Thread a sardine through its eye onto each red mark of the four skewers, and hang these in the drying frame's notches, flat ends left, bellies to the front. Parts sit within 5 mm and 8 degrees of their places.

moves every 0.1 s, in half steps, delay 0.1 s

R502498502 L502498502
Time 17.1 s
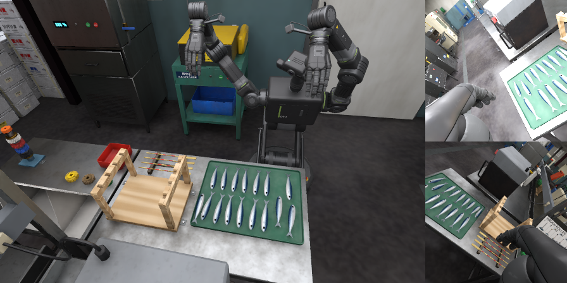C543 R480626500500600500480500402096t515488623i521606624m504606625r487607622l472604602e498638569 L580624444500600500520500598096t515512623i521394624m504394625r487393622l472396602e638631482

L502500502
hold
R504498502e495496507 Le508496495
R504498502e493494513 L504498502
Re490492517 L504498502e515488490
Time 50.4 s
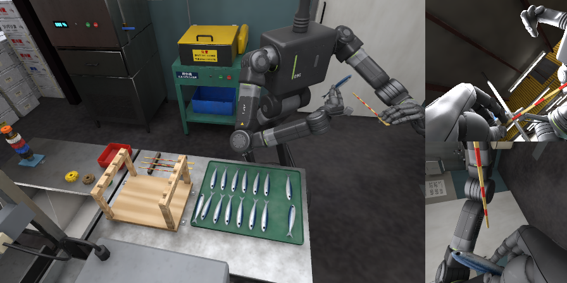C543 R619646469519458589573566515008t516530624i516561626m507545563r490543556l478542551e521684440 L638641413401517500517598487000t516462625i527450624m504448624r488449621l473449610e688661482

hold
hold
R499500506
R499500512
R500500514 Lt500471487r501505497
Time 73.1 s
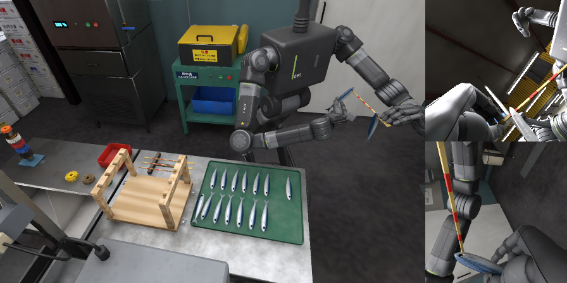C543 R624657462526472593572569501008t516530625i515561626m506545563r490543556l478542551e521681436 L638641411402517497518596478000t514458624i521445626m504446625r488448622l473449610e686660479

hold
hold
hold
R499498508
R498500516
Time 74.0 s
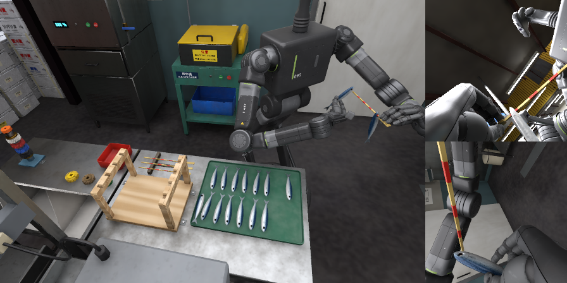C543 R624658466526472593572569500008t516530625i515561626m506545563r490543556l478542551e521681437 L638641411402517497518596478000t514458624i521445626m504446625r488448622l473449610e686660479

hold
hold
R500502502498504498500
R502504502498508496500
R502506502498510496500
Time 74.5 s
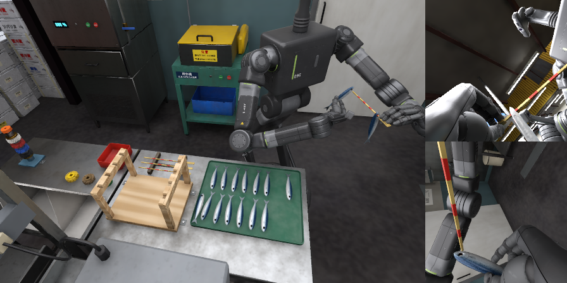C543 R624658466528473592573568498008t516530625i515561626m506545563r490543556l478542551e520682438 L638641411402517497517596478000t514458624i521445626m504446625r488448622l473449610e686660479

R502506502498510496500
R500504496 Lt499476489
R499500490
R500498486
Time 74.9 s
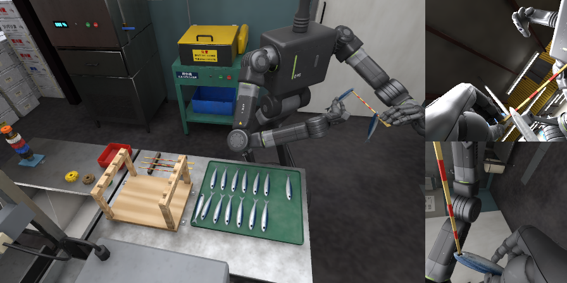C543 R625659464532473591574567494008t516530625i515561626m506545563r490543556l478542551e518682439 L638641411402517497518596478000t514458624i521445626m504446625r488448622l473449610e686660479

R501496488
hold
hold
hold
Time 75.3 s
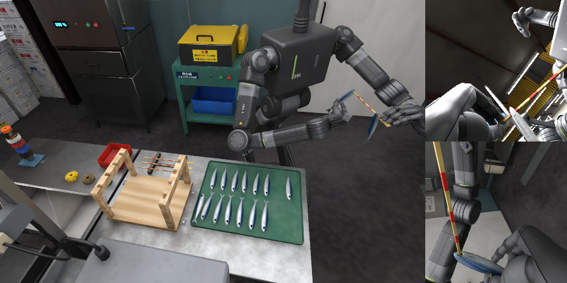C543 R625659463531473591574567494008t516530625i515561626m506545563r490543556l478542551e519682438 L638641411402517497518596478000t514458624i521445626m504446625r488448622l473449610e686660479

R500498496
R499496488
R499496476
R500494466
R501494456 Lt500476489i499517492m500506497
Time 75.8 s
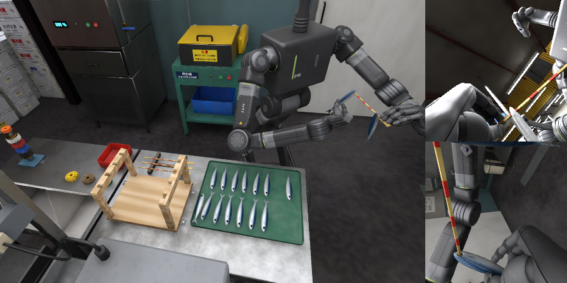C543 R625659459532473591574567494008t516530625i515561626m506545563r490543556l478542551e519681437 L638641411402517497518596478000t514458624i521445626m504446625r488448622l473449610e686660479

R500492448
R500492444
R500492444
R500492444
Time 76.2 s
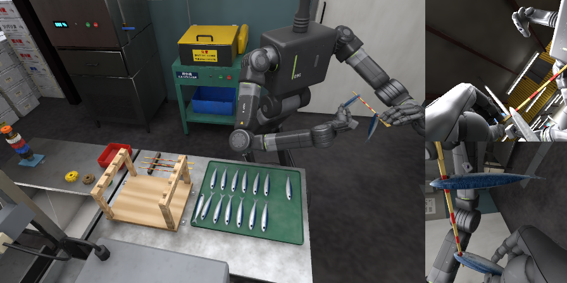C543 R625658448532473591574567494008t516530625i515561626m506545563r490543556l478542551e521678434 L638641411402517497518596478000t514458624i521445625m504446624r488448622l473449610e686660479

R500490444
R502490443
R502492443500502500500
R501492450
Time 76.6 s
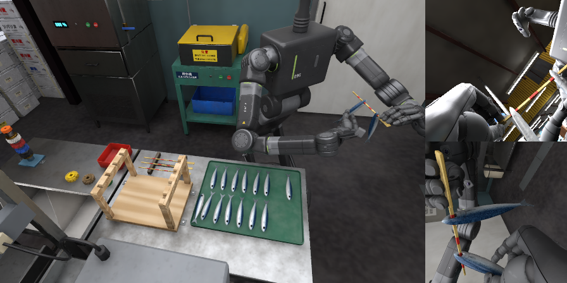C543 R625656436532473591574567494008t516530625i515561626m506545563r490543556l478542551e525675430 L638641411402517497518596478000t514458624i521445625m504446624r488448622l473449610e686660479

R499494458
R499494472
R500496484
hold
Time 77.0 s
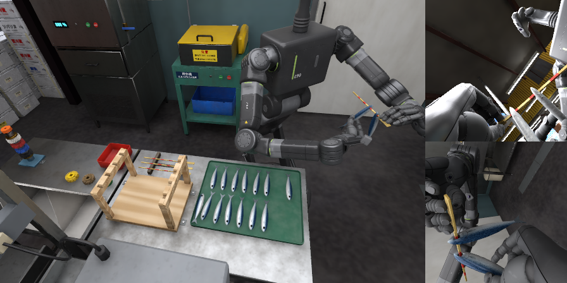C543 R625655428532473591574567494008t516530625i515561626m506545563r490543556l478542551e527673428 L638641411402517497518596478000t514458624i521445625m504446624r488448622l473449610e686660479

R500498500
hold
hold
L498498502502500500500
L498500502504500500500
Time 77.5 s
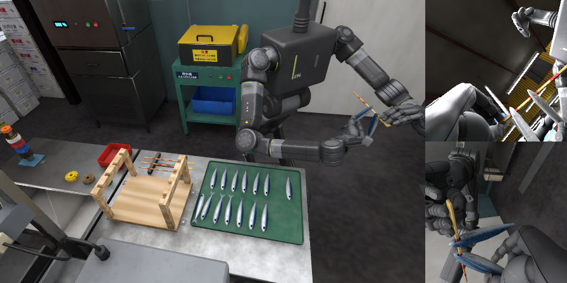C543 R625655428532473591574567494008t516530625i515561626m506545563r490543556l478542551e527673427 L638641411402517497518596478000t514458624i521445625m504446624r488448622l473449610e686660479

L498504502508500501500
L500506502512500501500
L500508502514500500500
L500508502514500500500
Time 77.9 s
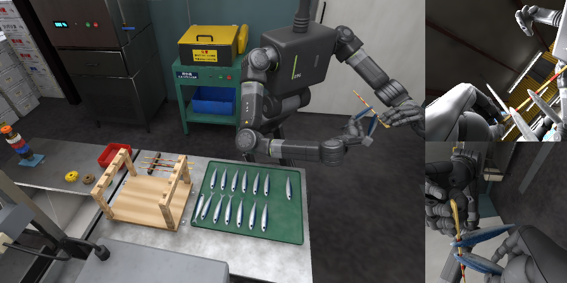C543 R625655428532473591574567494008t516530625i515561626m506545563r490543556l478542551e527673427 L638642411402517498517597484000t514458624i521445625m504446624r488448622l473449610e687661480

L498506502512500501500
L498502502508500499500t501476489
hold
hold
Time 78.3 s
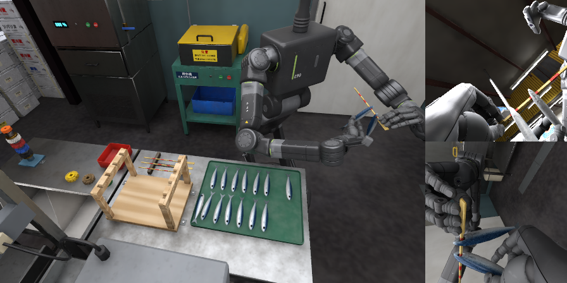C543 R625655428532473591574567494008t516530625i515561626m506545563r490543556l478542551e527673427 L637644411402518500517598491000t515458624i521445625m504446624r488448622l473449610e687662481

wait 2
R500498504
R501498506
Rt500509497i501492498
Rt500503499i500497499
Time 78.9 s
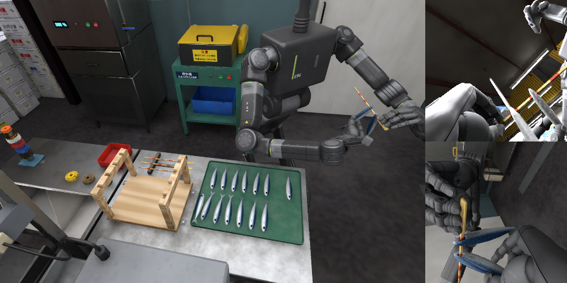C543 R625655428532473591574567494008t516530624i515561626m506545563r490543556l478542551e527673428 L637644411402518499518598491000t515458624i521445625m504446624r488448622l473449610e687662481

R498500502t500499500i500501500
R498506502t500498500i500501500
R498516502t500498500i500501500
R498534502t500498500i500502500
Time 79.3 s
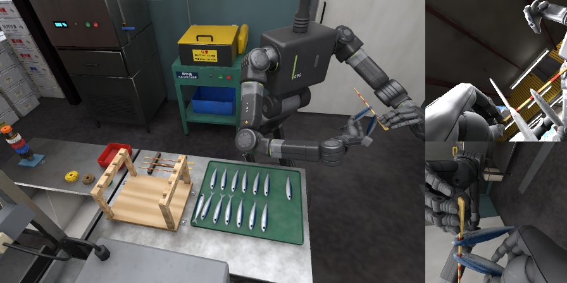C543 R625657428532473591574567494011t515528624i515563626m506545563r490543556l478542551e527674428 L637644411402518499518598491000t515459624i521445625m504446624r488448622l473449610e687662481

R500550502t500495500i500506499m500500502r500499501l500499501
R498564500t500497500r500498504l500499504
R494568497500502502500m500499507r500499504l500499503
R478552484501506506500i500501500m500500506r500499507l501499506e477506509
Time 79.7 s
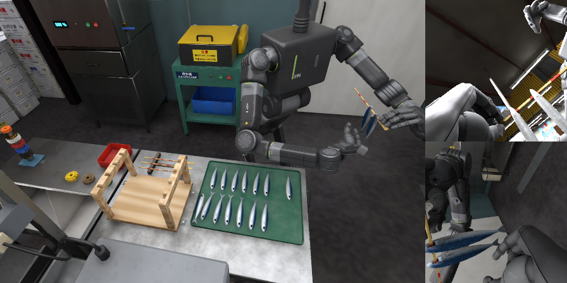C543 R625669428533473591574567493017t515524624i515569625m506544565r490541559l478540554e527677431 L638644411402518499518598491000t515459624i521445625m504446624r488448622l473449610e687662481

R460530468501512510500m500500506e458494503
R436496449502520514500m500500502r500499505e433478497 L498498502
R418470434504528518500m500500502r500500502l500500502
R405452424504534522500m500500502r500500502
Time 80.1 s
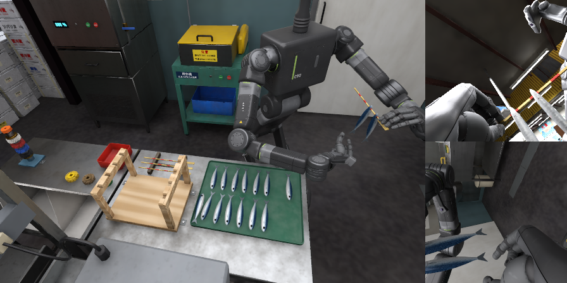C543 R614670418546475585566574486017t515524624i515569625m506544571r490540565l479540558e514674432 L638644411402518499518598491000t515459624i521445625m504446624r488448622l473449610e687662481

R401446424507534523500r500500501
R399440424507536525500m500500502l500499501
R400438426505538526500
R400434428505538526500m500500502
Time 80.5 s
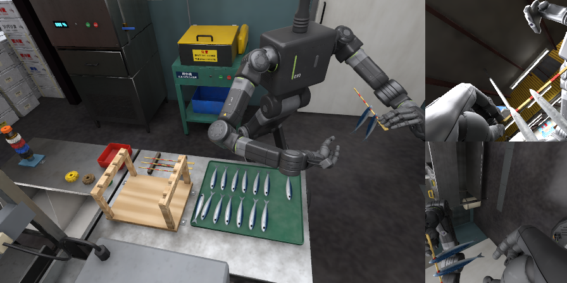C543 R595660402570482569547585475017t515524624i515569625m507544573r490540566l478539560e495662432 L637644411402518499518598491000t515459624i521445625m504446624r488448622l473449610e687662481

R402436434505538524500
R409442443504536522500
R420448452504532518500
R444462466503524514500
